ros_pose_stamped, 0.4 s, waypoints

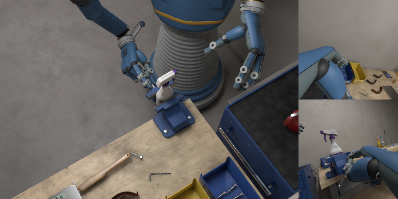R 553 -93 906, 36 79 -49, 89 -13 44, 0, tips 56 124 151, 57 175 194, 9 65 103, -18 60 95. L 666 220 1303, 56 -53 -64, -69 -72 -1, 154, tips 27 18 196, 37 -167 198, 7 -167 200, -23 -169 194. Camera 1422 158 2448, -44 -14 -89, -24 97 -3
right_pose: {position: {x: 0.5534, y: -0.0933, z: 0.9064}, orientation: {x: -0.578, y: -0.643, z: -0.480, w: 0.150}}
right_gripper: {position: 0.0000}
right_thumb: {thumb_x: 0.0557, thumb_y: 0.1237, thumb_z: 0.1508}
right_index: {index_x: 0.0574, index_y: 0.1748, index_z: 0.1937}
right_middle: {middle_x: 0.0092, middle_y: 0.0647, middle_z: 0.1033}
right_ring: {ring_x: -0.0180, ring_y: 0.0600, ring_z: 0.0949}
left_pose: {position: {x: 0.6659, y: 0.2200, z: 1.3029}, orientation: {x: 0.839, y: -0.339, z: 0.397, w: 0.155}}
left_gripper: {position: 0.1536}
left_thumb: {thumb_x: 0.0266, thumb_y: 0.0178, thumb_z: 0.1959}
left_index: {index_x: 0.0373, index_y: -0.1671, index_z: 0.1985}
left_middle: {middle_x: 0.0067, middle_y: -0.1675, middle_z: 0.1999}
left_ring: {ring_x: -0.0225, ring_y: -0.1685, ring_z: 0.1941}

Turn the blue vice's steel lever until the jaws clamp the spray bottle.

right_pose: {position: {x: 0.5609, y: -0.1015, z: 0.8953}, orientation: {x: -0.585, y: -0.638, z: -0.478, w: 0.149}}
right_thumb: {thumb_x: 0.0565, thumb_y: 0.1235, thumb_z: 0.1506}
right_index: {index_x: 0.0525, index_y: 0.1829, index_z: 0.1901}
right_middle: {middle_x: 0.0093, middle_y: 0.0647, middle_z: 0.1032}
right_ring: {ring_x: -0.0181, ring_y: 0.0600, ring_z: 0.0949}
left_pose: {position: {x: 0.6654, y: 0.2210, z: 1.3036}, orientation: {x: 0.839, y: -0.339, z: 0.397, w: 0.154}}
left_thumb: {thumb_x: 0.0269, thumb_y: 0.0170, thumb_z: 0.1966}
left_index: {index_x: 0.0372, index_y: -0.1669, index_z: 0.1989}
left_middle: {middle_x: 0.0068, middle_y: -0.1678, middle_z: 0.1999}
left_ring: {ring_x: -0.0224, ring_y: -0.1679, ring_z: 0.1941}
